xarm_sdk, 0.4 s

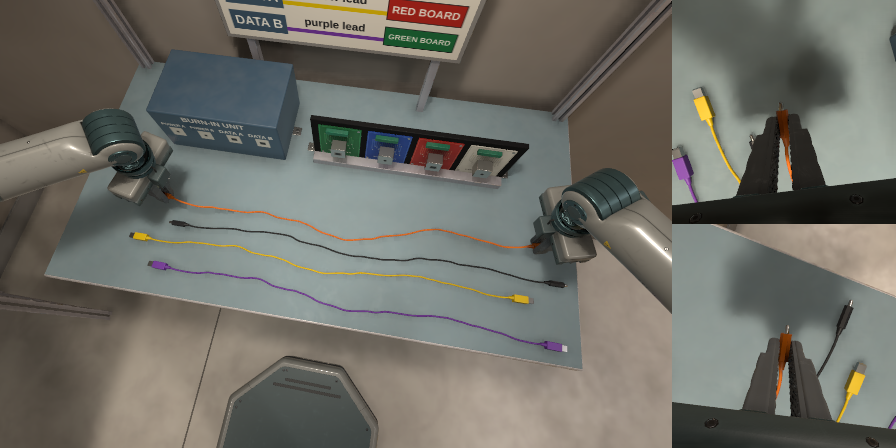R 632 -475 63, 5 -20 -98, -97 -22 -1, 12. L 609 356 61, 4 20 -98, 98 -18 0, 11. Base. Camera 364 -97 769, 32 7 -94, 18 -98 -2
right.set_servo_cartesian([632.2, -474.7, 62.8, -179.7, -12.0, -77.2])
right.set_gripper_position(77)
left.set_servo_cartesian([609.0, 356.4, 61.1, 179.9, -11.9, 79.9])
left.set_gripper_position(76)
base.move(0.0, 0.0, 0.0)

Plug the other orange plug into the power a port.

right.set_servo_cartesian([649.0, -378.8, 99.7, -179.8, -11.7, -58.1])
right.set_gripper_position(0)
left.set_servo_cartesian([631.7, 364.3, 96.6, 180.0, -11.8, 60.2])
left.set_gripper_position(0)
base.move(0.0, 0.1, 0.0)
